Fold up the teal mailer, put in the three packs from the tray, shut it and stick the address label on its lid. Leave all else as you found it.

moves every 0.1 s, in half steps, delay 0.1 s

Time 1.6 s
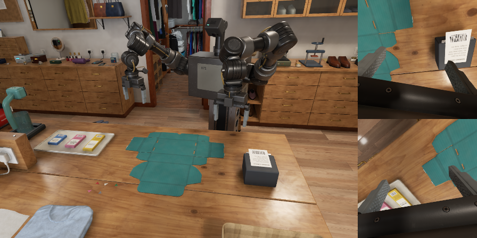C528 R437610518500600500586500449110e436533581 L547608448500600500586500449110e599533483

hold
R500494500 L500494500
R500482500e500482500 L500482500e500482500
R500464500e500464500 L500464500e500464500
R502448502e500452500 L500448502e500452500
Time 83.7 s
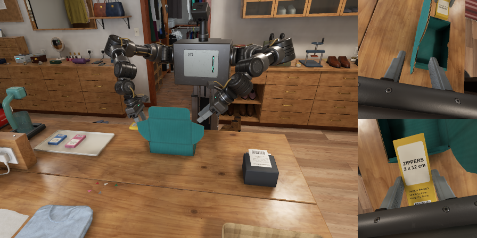C528 R454634489534594495483500401051e415546550 L516607458431571514517497599044e609548498

R604506480
R614506476498500500500
R610508478
R592506482
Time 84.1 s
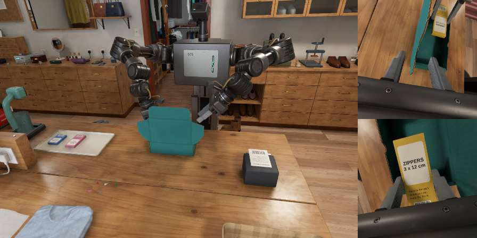C528 R475635484534594494483500401051e427549542 L516607458431571514517497599044e609548498

R568504485
R538502493
hold
hold
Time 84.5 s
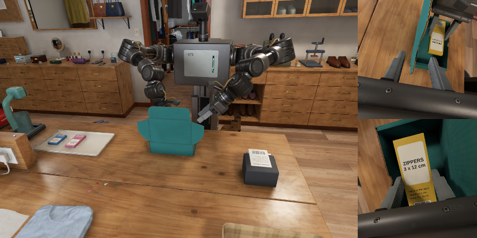C528 R487636482534594494483500402051e433550538 L516607458431571514517497599044e609548498

hold
hold
R500532500
R500564500e508536488
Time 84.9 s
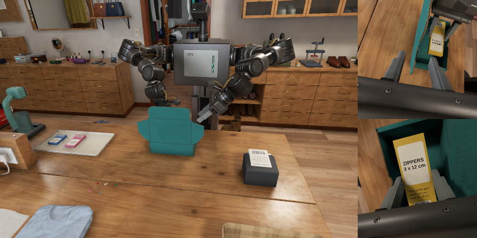C528 R487636482534594494483500401051e433551538 L516607458431571514517497599044e609548498

R500586502
R498584500
R500568500
R500546500500500500516
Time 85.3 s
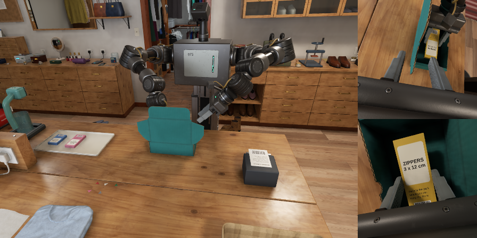C528 R487653482534594494483500401051e435561535 L516607458431571514517497599044e609548498

R502520500
R500506502
hold
hold
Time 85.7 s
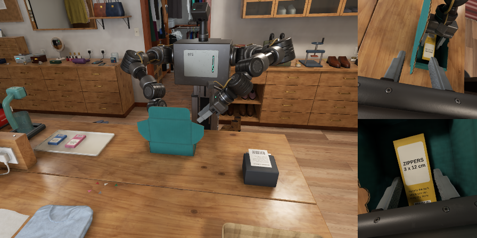C528 R487657482534594494483500401067e435563535 L516607458431571514517497599044e609548498

hold
R500500500
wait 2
R500454500
R496410502
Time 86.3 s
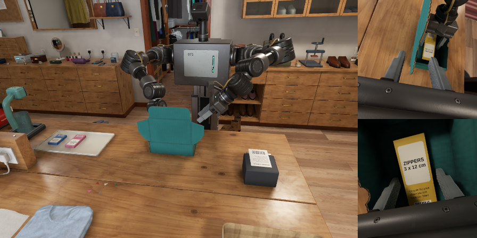C528 R487655482534594495483500401067e435561535 L516607458431571514517497599044e609548498

R484394504
R464416509
R434444513
R406466518
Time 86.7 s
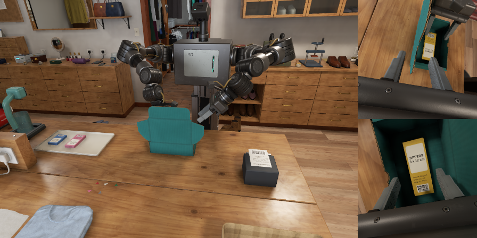C528 R480637483534594494483500401067e428549541 L516607458430570514517497599044e609548498

R390482522
R386490524
R392492524
R396492522500502502511
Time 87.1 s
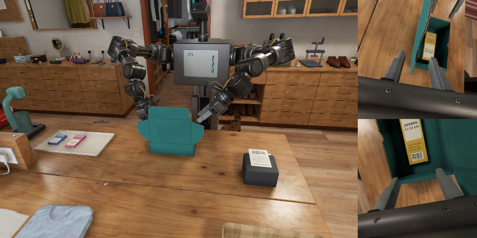C528 R458634488534594494483500401067e415546550 L516607458431571514517497599044e609548498

R404494516500508502500
R408498514502516500500
R410498510500526500500e451514539
R410498506500536500500
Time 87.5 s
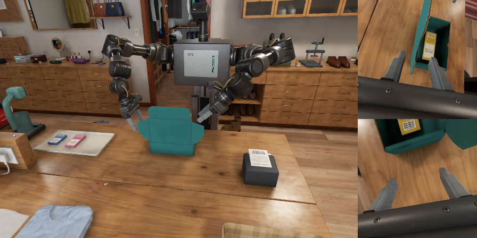C528 R439633491533594491473500404078e405547558 L516607458431571514517497599044e609548498

R414500505500542500500
R418502503500544500500
R424502503500542500500
R426500503500542502500
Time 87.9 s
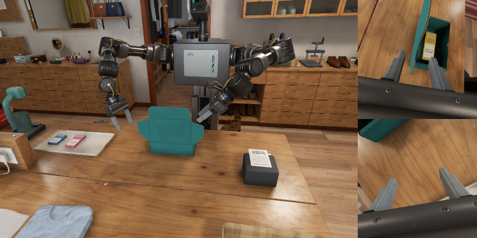C528 R422633492529594481446500416078e397550566 L516607458431571514517497599044e609548498

R428500503500542502500
R426500503500542500500
R424502503500542500500
R426502503500542500500
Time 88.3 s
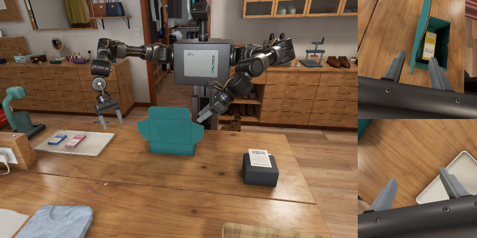C528 R407634493522594474424500435078e392552572 L516607458431571514517497599044e609548498

R424502501500542500500
R426500503500542500500
R426500503500542502500
R426500505500542502500
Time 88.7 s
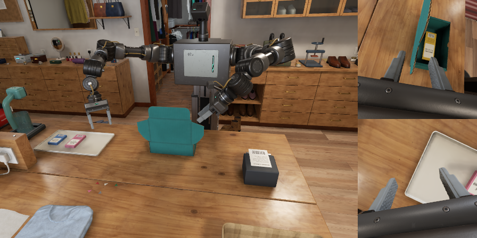C528 R392634493514594469408500461078e390554576 L516607458431571514517497599044e609548498

R420502505500542500500
R416502505500542500500
R412504505500542500500
R410506504500540502500
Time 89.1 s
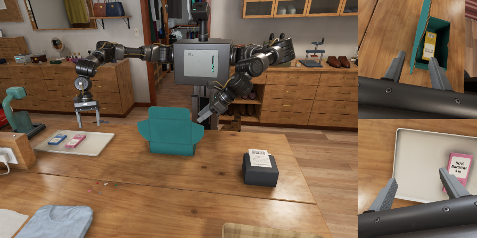C528 R375634494504594466401501489078e388556577 L516607458431571514517497599044e609548498

R418512507500538502500
R426516505500534502500
R432518505500528500500
R438520505500520500500
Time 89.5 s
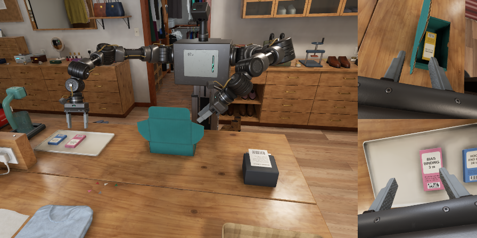C528 R359637496496594466401500513078e390560574 L516607458431571514517497599044e609548498

R462512503
hold
R500498500500500502500
hold
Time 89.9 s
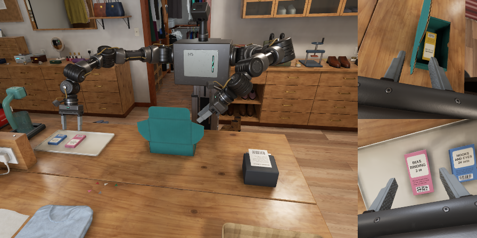C528 R354639496494594467402500517078e390562572 L516607458431571514517497599044e609548498

hold
R500528500500500500497
R500556500
R500572500
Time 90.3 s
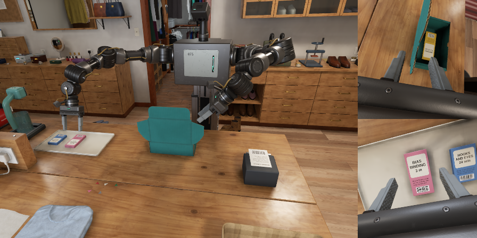C528 R354644496494594467402500518075e390565572 L516607458431571514517497599044e609548498

R500566498500500500497
R500556500
R500542502498500500497
R500522500
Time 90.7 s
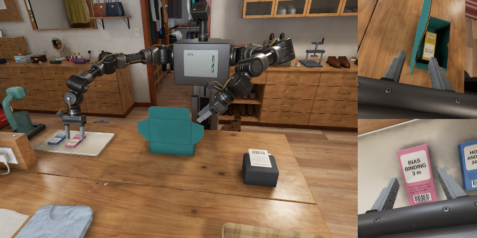C528 R354656496494594467402500518069e391572570 L516607458431571514517497599044e609548498

R500508502
hold
R500500500500500500497
hold
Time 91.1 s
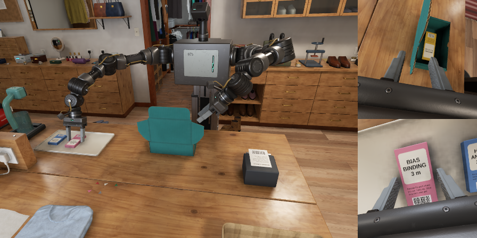C528 R354657496494594466402500518066e391573571 L516607458431571514517497599044e609548498

R500500500500500500497
hold
R500500500500500500497
hold
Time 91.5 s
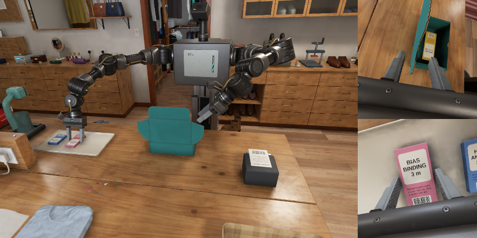C528 R354657496494594466402500518060e391573570 L516607458431571514517497599044e609548498

R502500500500500500497
hold
R500498500500500500497
hold
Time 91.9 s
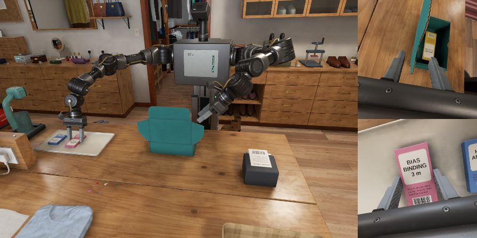C528 R354657496494594466402500518056e391573570 L516607458431571514517497599044e609548498

R500500500500500500497
hold
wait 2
R500482502
R500460502
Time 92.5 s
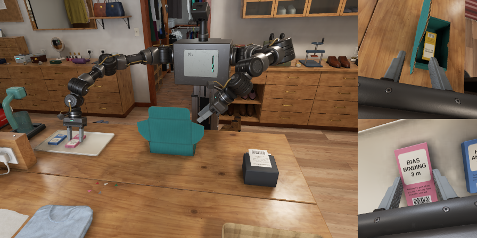C528 R354656496494594466402500518055e391572571 L516607458431571514517497599044e609548498

R500430500
R504412500
R514416500500494500500
R528438500502486500500e498454512
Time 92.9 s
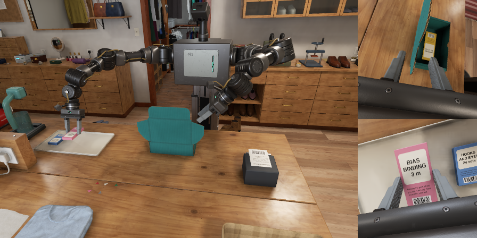C528 R355641496495594466401500516055e390563573 L516607458431571514517497599044e609548498

R546460497502474500500e498460514
R562470495500464500500
R578482495500460500500
R586490495500460500500
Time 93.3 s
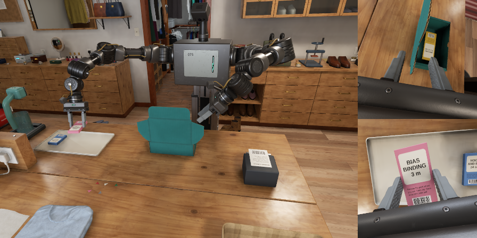C528 R367634495502594466400500494055e389556576 L516607458431571514517497599044e609548498

R588496495500458500500
R584498495500458498500
R580498495500460498500
R580498495500460498500
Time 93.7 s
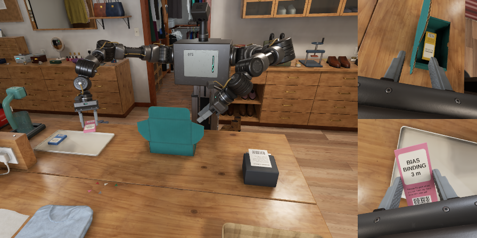C528 R384634494511594468406500466055e389554576 L516607458431571514517497599044e609548498

R580498497500460500500
R580498497500458500500
R580498497500458500500
R578498497500460500500
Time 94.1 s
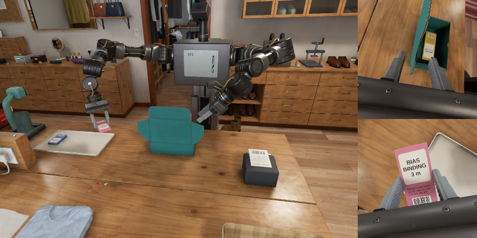C528 R400634493520594472420500441055e391552573 L516607458431571514517497599044e609548498

R578498497500460500500
R578498497500460498500
R578498497502460498500
R578498497500460500500
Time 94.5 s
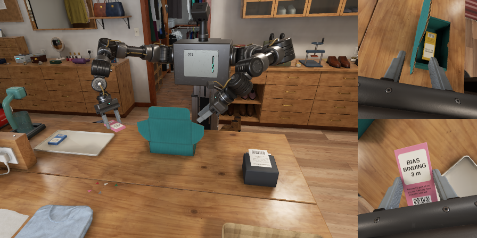C528 R416633492527594479439500421055e395551568 L516607458431571514517497599044e609548498

R582498497500460500500
R584498497500460500500e535484465
R586500497500460500500e543482459
R590500496500460500500e545490457
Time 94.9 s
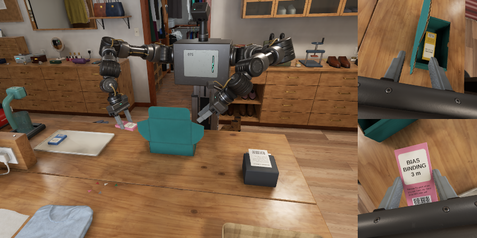C528 R432633491531594487464500407055e402548561 L516607458431571514517497599044e609548498

R592502494500466498500e545494459
R592502490500474498500e547496459
R590504488500486500500e545500461
R594504484500494500500
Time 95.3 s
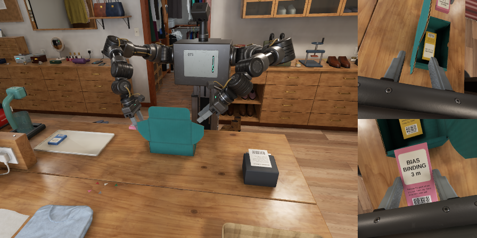C528 R451634489534594494482500402055e411547552 L516607458431571514517497599044e609548498

R600504482
R606506478
R614508478
R608508478
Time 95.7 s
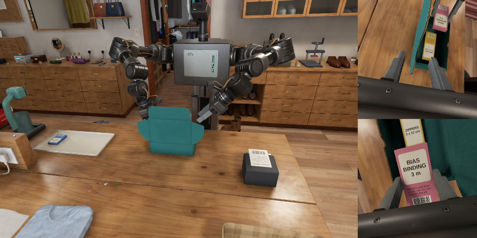C528 R472635485534594494483500401055e423549544 L516607458431571514517497599044e609548498

R592504482
R570502485
R538502493
hold
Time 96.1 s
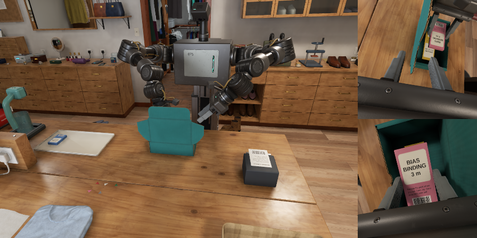C528 R487636482534594494483500402055e433551538 L516607458431571514517497599044e609548498

hold
hold
hold
R502526500
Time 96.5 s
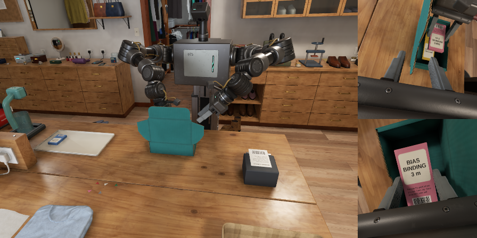C528 R487636482534594494483500402055e433551538 L516607458431571514517497599044e609548498

R500554500
R500572502
R498572500
R498556500
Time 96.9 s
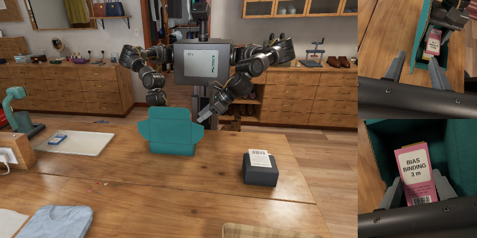C528 R487649482534594494483500401055e433559536 L516607458431571514517497599044e609548498

R498538500500500500516
R502518500
hold
hold
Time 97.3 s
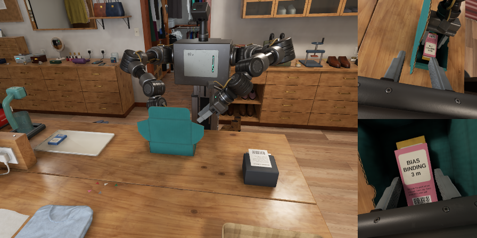C528 R487654482534594494483500401071e434562535 L516607458431571514517497599044e609548498

hold
hold
R498456500
R496416502
R480406504
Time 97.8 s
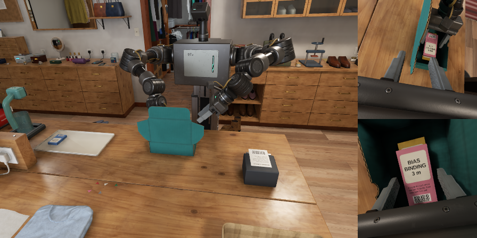C528 R487646481534594494483500401071e433557537 L516608457431571514517497599044e609548498

R456430511
R426454517500500500500
R402476520
R388488522
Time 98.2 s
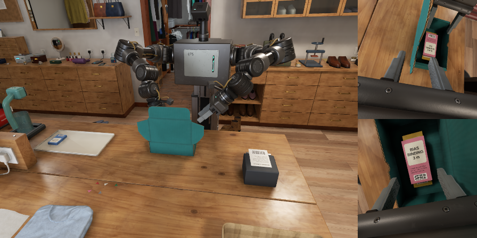C528 R474635485534594494483500402071e423550543 L516607458430571514517497599044e609548498

R386490522
R392492524
R396494522500502500506
R400494518500508500500
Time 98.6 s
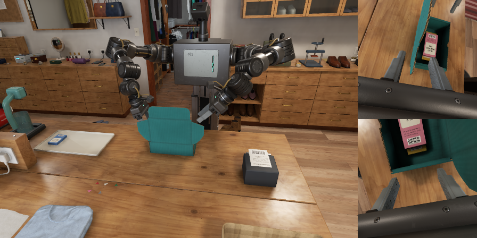C528 R452634489534594494482500402071e411548552 L516607458431571514517497599044e609548498

R400496514498516498500
R400498512494526496500
R400500510492534496500
R406500506492538496500e445512561
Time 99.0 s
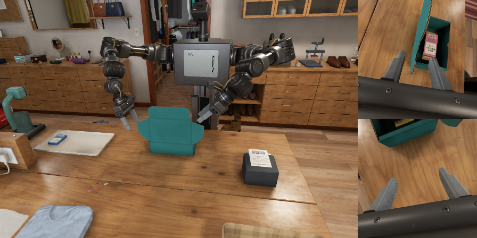C528 R431633492534593485467497406077e399550563 L516607458431571514517497599044e609548498

R410502506492538494500e451512559
R412502505490538494500
R412500505490538494500
R410500504492540494500
